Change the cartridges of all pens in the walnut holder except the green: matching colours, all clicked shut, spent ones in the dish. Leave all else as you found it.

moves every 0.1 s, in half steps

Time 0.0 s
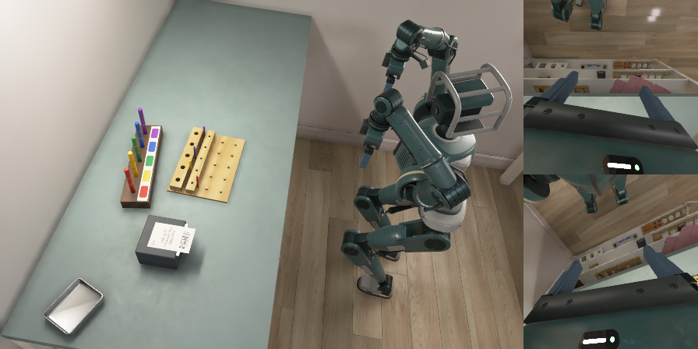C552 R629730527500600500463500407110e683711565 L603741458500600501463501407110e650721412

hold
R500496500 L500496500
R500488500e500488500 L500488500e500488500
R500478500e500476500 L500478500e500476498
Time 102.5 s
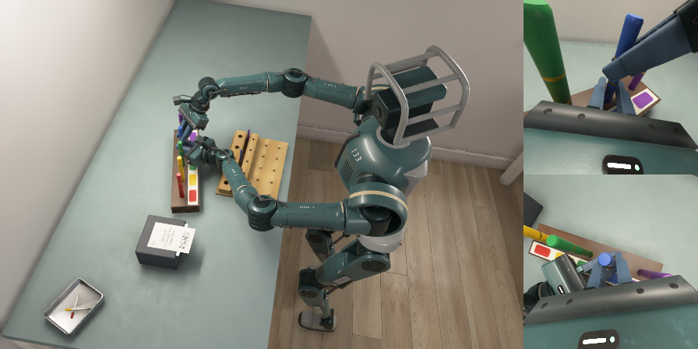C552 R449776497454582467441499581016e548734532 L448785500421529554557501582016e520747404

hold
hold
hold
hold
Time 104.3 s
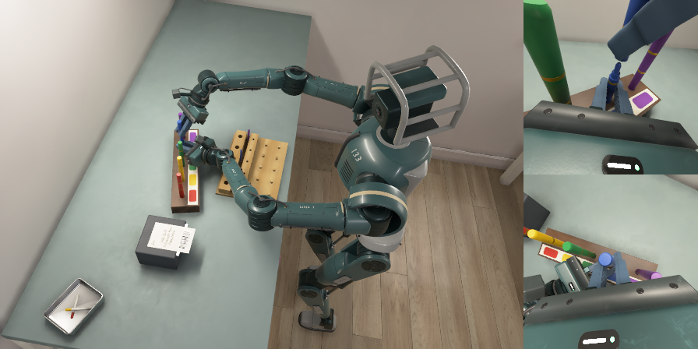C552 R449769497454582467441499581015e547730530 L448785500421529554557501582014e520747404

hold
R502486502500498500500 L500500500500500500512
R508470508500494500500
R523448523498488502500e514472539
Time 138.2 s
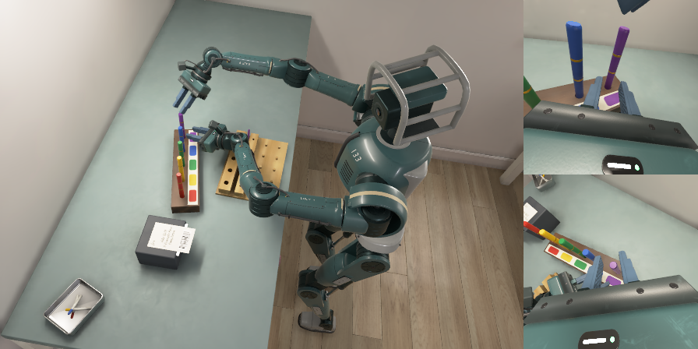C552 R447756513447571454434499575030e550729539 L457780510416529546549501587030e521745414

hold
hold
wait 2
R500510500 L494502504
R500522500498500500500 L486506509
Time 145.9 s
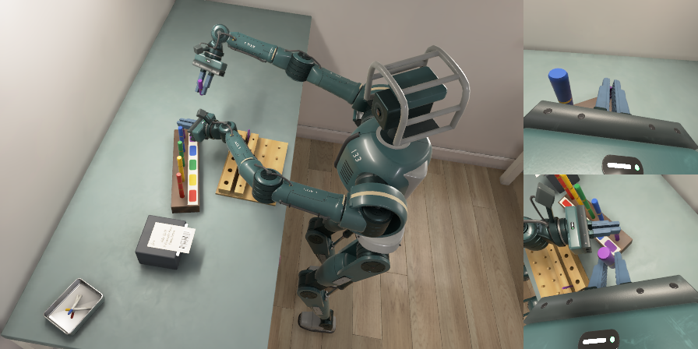C552 R465753534469577444412500548015e553725542 L447773516416529546548500588006e524741424

L500476500
L498454500
L500438500
L500428500
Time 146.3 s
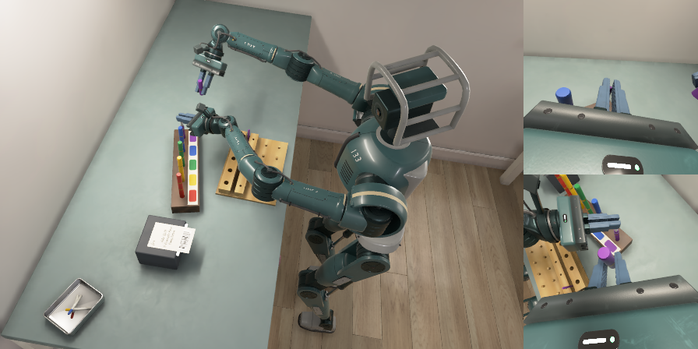C552 R465753534469577444412500548015e553725542 L447764516416529546548500588006e523736423

L500430500
L498448500
L500468500
L500484500
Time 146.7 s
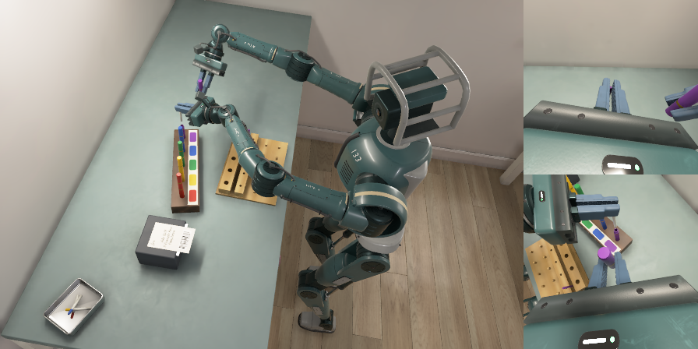C552 R465753534469577444412500548015e553725542 L447753516416529546548500588006e523729422

hold
hold
hold
B499502498
B498506494
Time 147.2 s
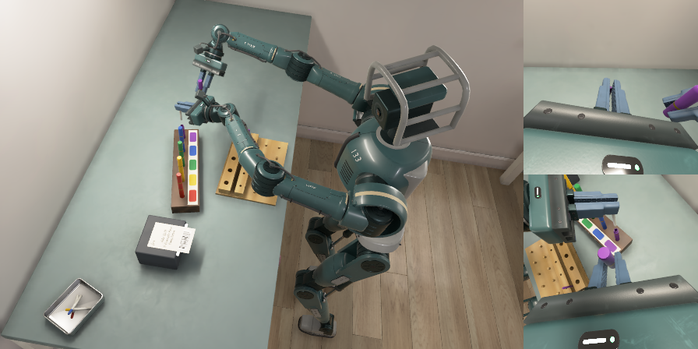C552 R465753534469577444413500548015e553725542 L447752516416529546548500588006e523729422

B497511490
B496516486
B494520482
B493524478
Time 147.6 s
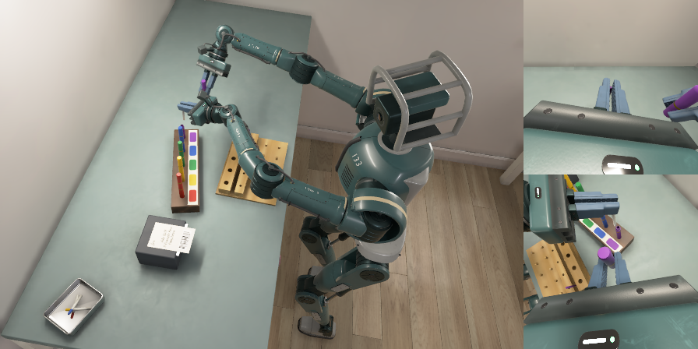C552 R469753534467577445414500552015e557725538 L450753517418529549552500586006e522729419

B492527475
B492530473
B491533470
B491535468
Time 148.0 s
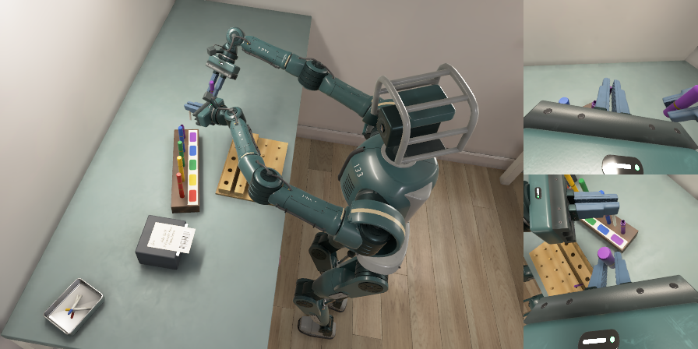C552 R476753532462577448419500558015e564725530 L456753517422529556558500581006e521729414

B490537466
B490538465
B490539464
B490539464
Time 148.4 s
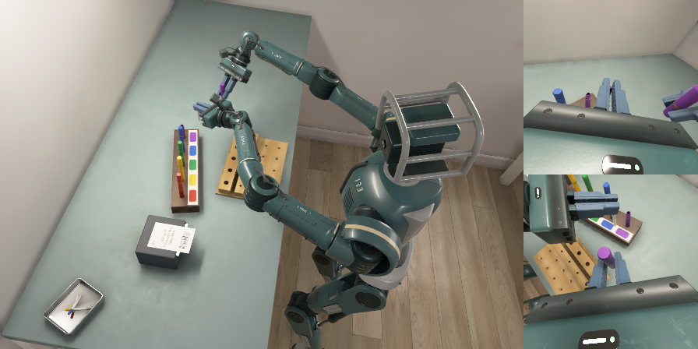C552 R486753530457577452425500567015e573725519 L465752517428529563566500575006e518729408

B489539465
B490538465
B490536466
B491534468
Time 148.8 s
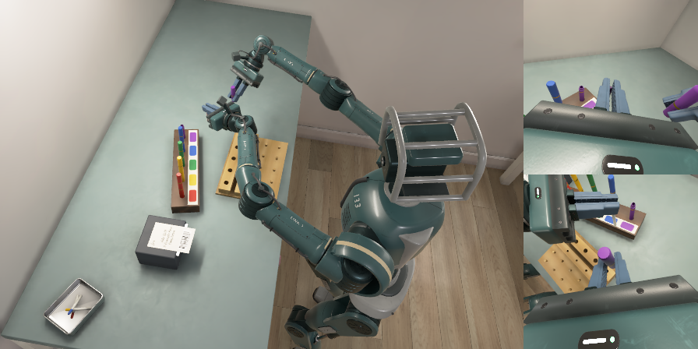C552 R495753527452577457433500574015e581725507 L473752516435529571574500568006e514729402

B491532471
B492529474
B493525477
B494522480
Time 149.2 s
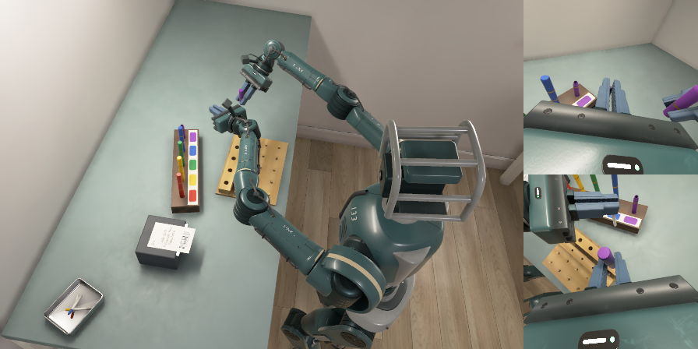C552 R502753524449577461439500579015e586725497 L479752515441529575579500561006e511729398

B495518483
B496514487
B497509492
B499504496
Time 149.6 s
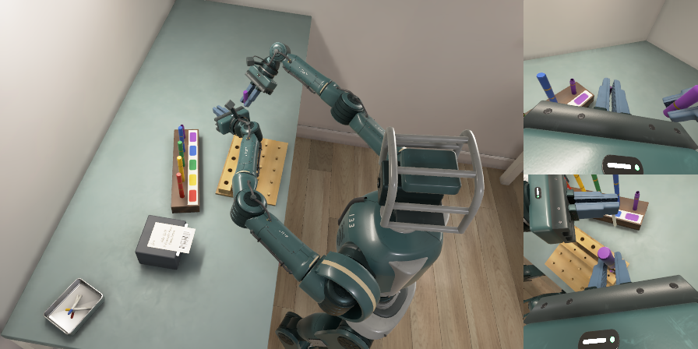C552 R506753522448577463442500581015e588725492 L482752514444529578581500558006e509729396

hold
hold
hold
hold
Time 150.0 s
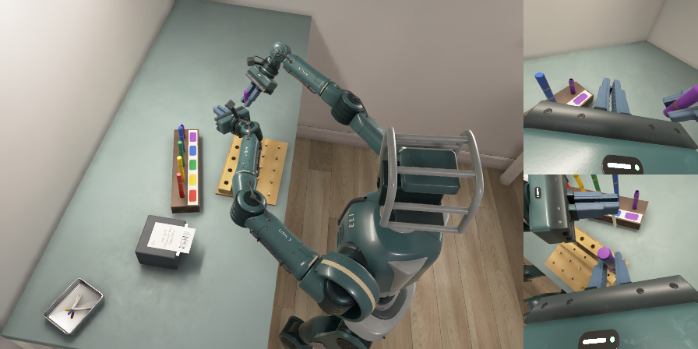C552 R506753522448577463442500582015e588725492 L482753514444529578581500558006e509729396

L491488486502498498500
L482476471502494496500
L467462446504490492500
L454456424505486488500
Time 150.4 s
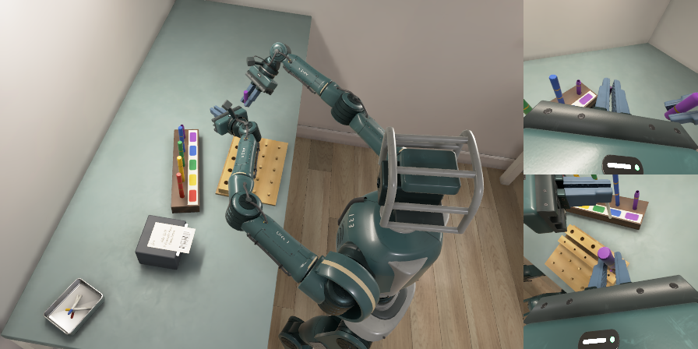C552 R506753522448577463442500582015e588725492 L478748508442530576579497561006e505726391

L445464409507484484500
L441478403507484484500
L441494403507482484500
L441500403507482484500
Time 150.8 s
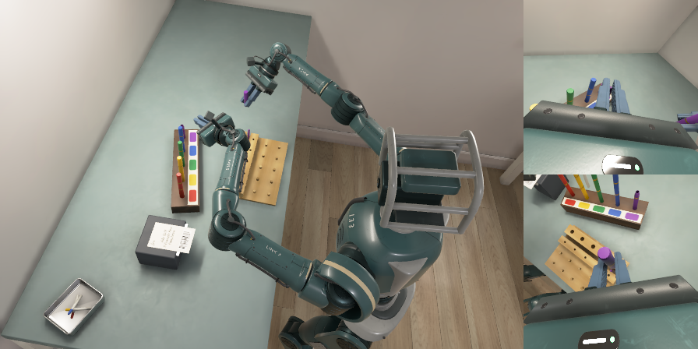C552 R506753522448577463442500582015e588725492 L466743488437533570570485570006e495723374

L441502403507482484500e472494419
L441502401507482484500e476496419
L441502401507482484500
L441502401505482484500
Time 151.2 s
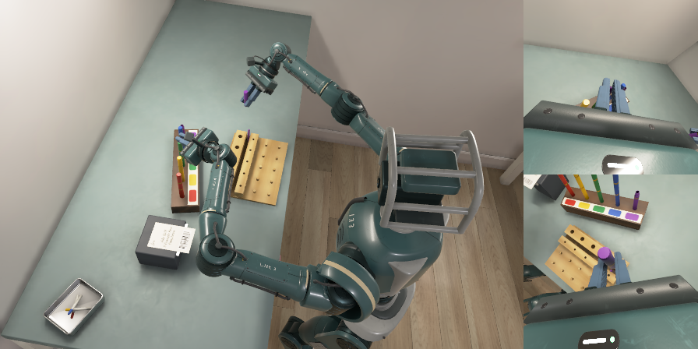C552 R506753522448577463442500582015e588725492 L453743467433537564558473577006e489723357

L441502401505482484500
L441502401507482484500
L443502401507482484500
L443502403507482484500
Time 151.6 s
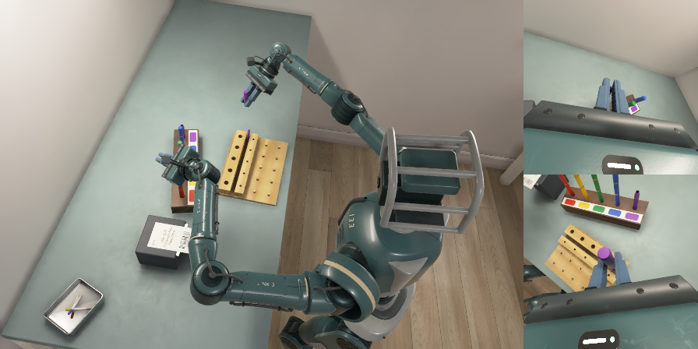C552 R506753522448577463442500582015e588725492 L441744447430543557544463582006e488725340

L441502403507482484500e506500432
L443502403507482484500e509496437
L443502401507482484500
L443502401507482484500
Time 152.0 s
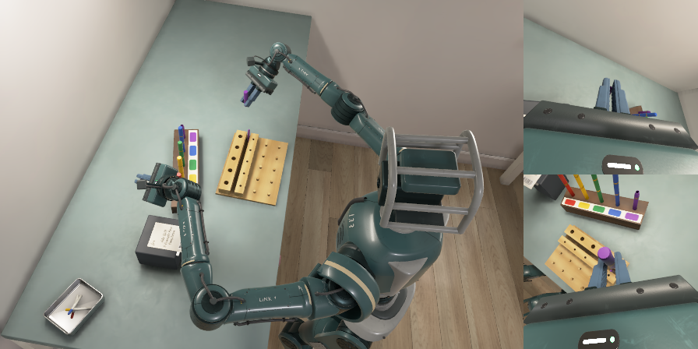C552 R506753522448577463442500582015e588725492 L428744426428548550527454584006e489725326

L443504401505482484500
L443506401505482484500
L445518403507482486500
L447534407507482486500
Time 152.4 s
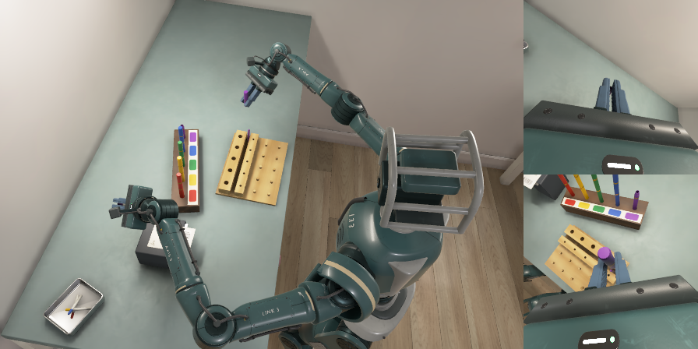C552 R506753522448577463442500582015e588725492 L416746405428555543511448585006e492728316

L449550411505484486500
L449558415505484486500
L452564416505484486500e509514478
L454566418505486488500e509510481
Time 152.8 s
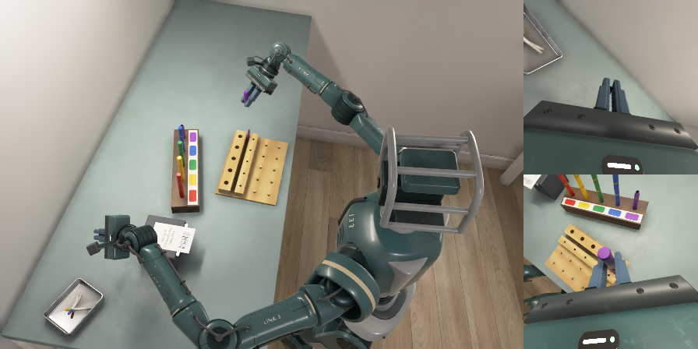C552 R506753522448577463442500582015e589725492 L405758387430561537495444583006e494731310

L456568418505486488500
L454566418507486486500
L454564418507484486500
L454566416505484488500
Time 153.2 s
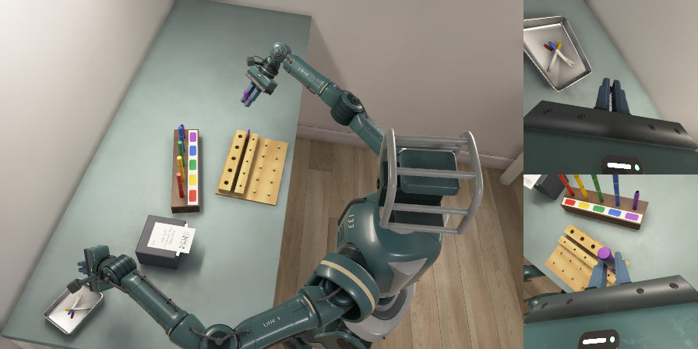C552 R506753522448577463442500582015e588725491 L395772369433566533480441578006e495735309

L456566420505486488500
L456566422505486486500
L460568430505488488500
L469566442503490490500
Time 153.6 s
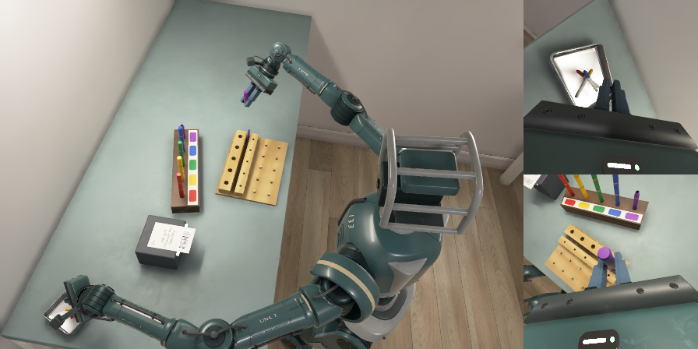C552 R506753522448577463442500582015e588725491 L386786353436571529467441573006e492740314

L482552463502492494500
L491534482
L498516494
hold
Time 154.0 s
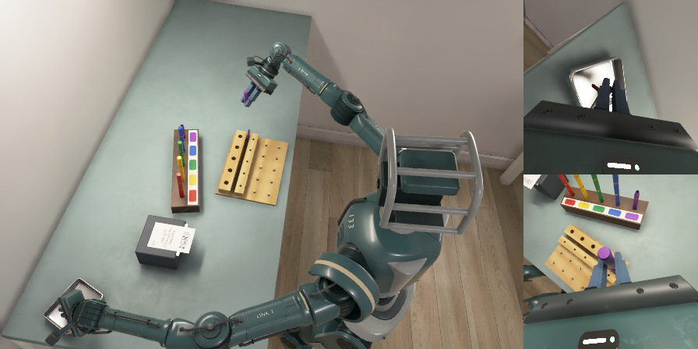C552 R506753522448577463442500582015e588725491 L383794348437573528463441571006e491744319

hold
hold
hold
L500500500500500500520
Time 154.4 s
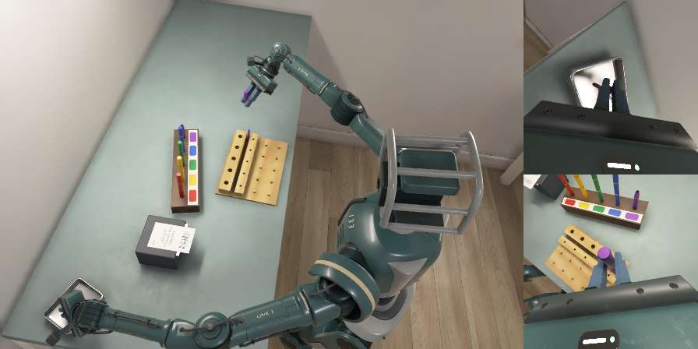C552 R506753522448577463442500582015e588725491 L383794348437573528463441571006e491744318

hold
hold
hold
hold
